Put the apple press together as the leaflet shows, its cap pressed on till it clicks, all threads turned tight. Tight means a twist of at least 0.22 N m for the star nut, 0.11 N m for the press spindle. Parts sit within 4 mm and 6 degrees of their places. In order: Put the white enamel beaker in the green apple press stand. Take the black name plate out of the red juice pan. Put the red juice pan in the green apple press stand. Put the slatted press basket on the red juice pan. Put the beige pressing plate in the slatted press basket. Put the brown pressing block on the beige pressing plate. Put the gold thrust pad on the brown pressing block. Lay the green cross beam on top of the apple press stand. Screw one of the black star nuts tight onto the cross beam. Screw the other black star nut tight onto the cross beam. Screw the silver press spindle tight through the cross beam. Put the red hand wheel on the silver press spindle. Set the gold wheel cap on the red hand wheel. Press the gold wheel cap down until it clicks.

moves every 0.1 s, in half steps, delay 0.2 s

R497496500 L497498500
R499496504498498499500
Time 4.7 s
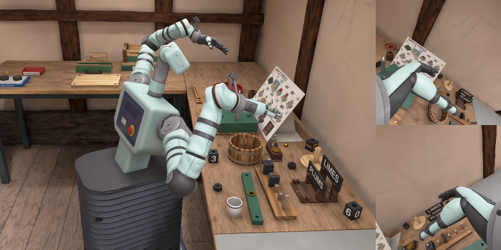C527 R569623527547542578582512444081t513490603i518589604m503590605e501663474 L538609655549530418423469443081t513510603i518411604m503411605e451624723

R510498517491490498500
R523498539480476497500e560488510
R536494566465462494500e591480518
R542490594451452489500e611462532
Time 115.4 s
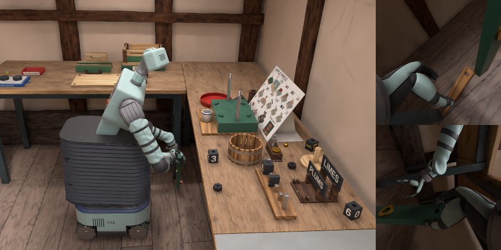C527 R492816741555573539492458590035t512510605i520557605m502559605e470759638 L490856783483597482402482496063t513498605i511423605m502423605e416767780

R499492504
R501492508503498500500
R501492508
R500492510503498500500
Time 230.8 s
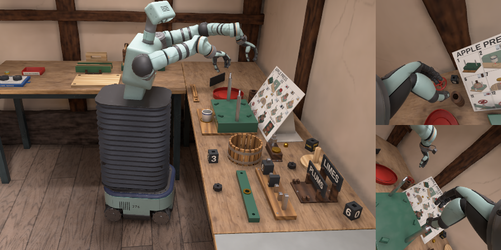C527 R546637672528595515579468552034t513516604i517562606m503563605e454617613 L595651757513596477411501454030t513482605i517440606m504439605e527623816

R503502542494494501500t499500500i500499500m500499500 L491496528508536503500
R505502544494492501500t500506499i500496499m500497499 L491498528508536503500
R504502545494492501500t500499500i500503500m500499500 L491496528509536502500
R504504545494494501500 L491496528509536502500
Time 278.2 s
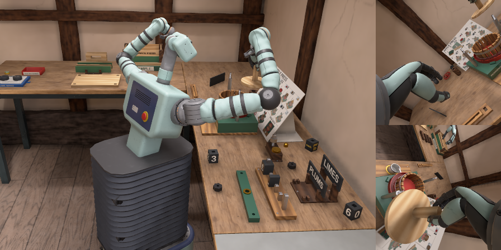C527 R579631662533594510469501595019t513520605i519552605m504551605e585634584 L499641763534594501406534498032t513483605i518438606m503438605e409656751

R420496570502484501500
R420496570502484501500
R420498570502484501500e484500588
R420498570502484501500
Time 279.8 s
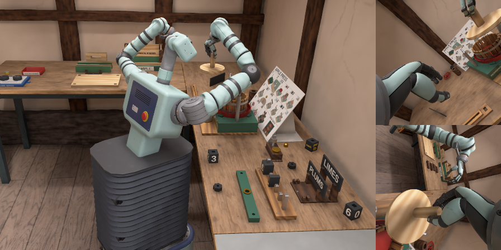C527 R535631704528594520442500581019t513520605i518552605m503550605e572628627 L499641763534594501406534498032t513483605i518438606m503438605e409656751

B504521468
B505527459
B507533450
B508539441
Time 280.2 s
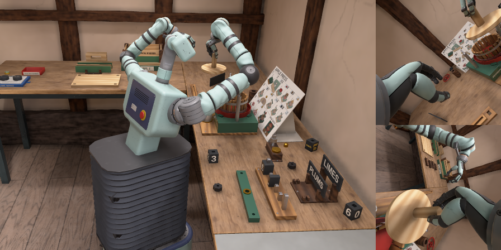C527 R537631703529594519447499585019t513520605i518552605m503550605e570628625 L505640764534594499406534504032t513483605i518438606m503438605e415656759

B509543434
B510547429
B510549426
B511550424
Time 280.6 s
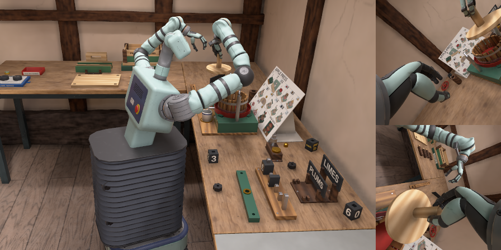C527 R545631704532594512465500594019t513520605i518552605m503550605e560628620 L526641770533594492409534523032t513483605i518438606m503438605e440656786

B511550424
B511550424
B510548427
B510545431
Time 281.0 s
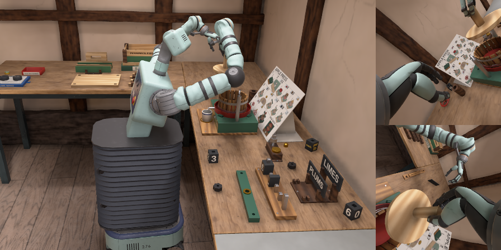C527 R553631702534594505485500599019t513520605i518552605m503550605e552628617 L548641771530594485415534541032t513483605i518438606m503438605e463655801

B509542437
B507537444
B506531452
B505525461
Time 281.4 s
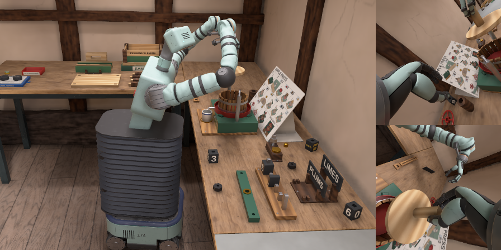C527 R561631699534594498507500600019t513520605i518552605m503550605e542628615 L571641767526594479426534559032t513483605i518438606m503438605e495655815

B503519472
B502512483
B501505493
hold
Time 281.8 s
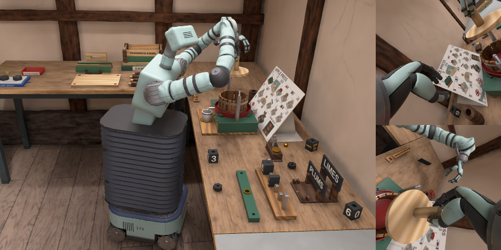C527 R566631695533594494520500598019t513520605i518552605m503550605e535628615 L584641762524594476434534568032t513483605i518438606m503438605e515655819

hold
hold
hold
hold
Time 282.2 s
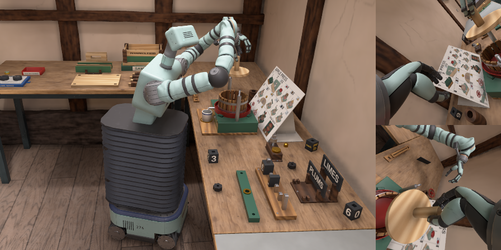C527 R566631695533594494520500598019t513520605i518552605m503550605e535628615 L584641761524594476435534568032t513483605i518438606m503438605e516656819

hold
hold
hold
R496508499500498500500
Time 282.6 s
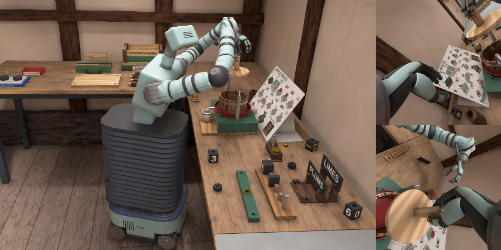C527 R566631695533594493520500598019t513520605i518552605m503550605e535628615 L585641762523594476435534568032t513483605i518438606m503438605e516656819

R494524501500496500500
R494550501500496500500
R496574499
R497584498
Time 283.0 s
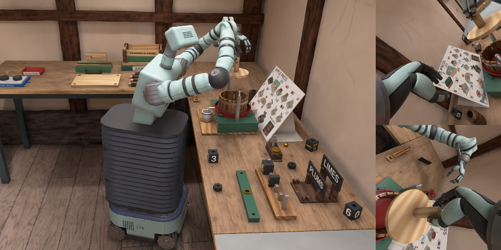C527 R566635696534594494518500598019t513520605i518552605m503550605e536633614 L585641761524594476435534568032t513483605i518438606m503438605e516656819

R495582496
R496566499
R496544499
R496520499t500520494i498487495m501492496
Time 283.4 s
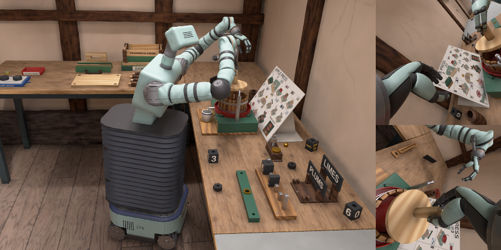C527 R565652695534594494518500598019t513520605i518552605m503550605e538642610 L585641761524594476435534568032t513483605i518438606m503438605e516656819

hold
hold
hold
hold
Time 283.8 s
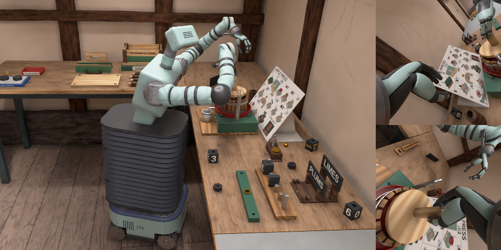C527 R565659696533594494518500598019t513519605i517552605m504550605e539647609 L585641761524594476435534568032t513483605i518438606m503438605e516656819

hold
R497496498i500488496
hold
hold
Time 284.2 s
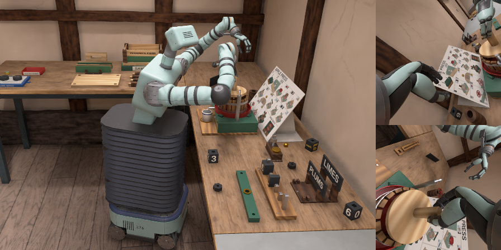C527 R565659696533594494518500598019t513519605i517552605m504550605e539647609 L585641761524594476435534568032t513483605i518438606m503438605e516656819

R498506499499500502500
R500518500499500504500
R498518499e505526504
R497514498e503524502
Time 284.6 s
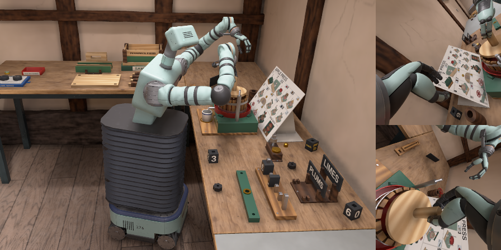C527 R565660696532594494518501598019t513519605i517552605m504550605e539648610 L585641761524594476435534568032t513483605i518438606m503438605e516656819

R497512498e501516498
R497512500
R497506500
hold
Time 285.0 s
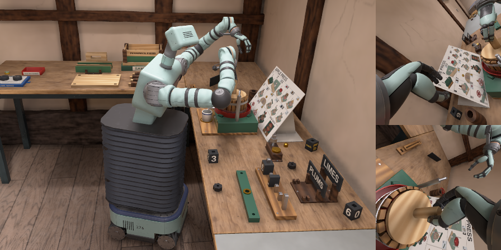C527 R565665696531595494518501598019t513519605i517552605m504550605e539652609 L585641761524594476435534568032t513483605i518438606m503438605e516656819

R497496498
hold
R497498498
R498510499
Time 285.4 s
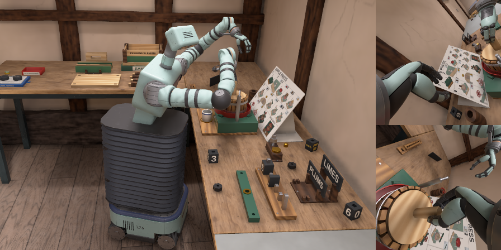C527 R565665696531595494518501598019t513519605i517552605m504550605e539652609 L585641761524594476435534568032t513483605i518438606m503438605e516656819

R497524500
R497530500
R498530499
R497530498
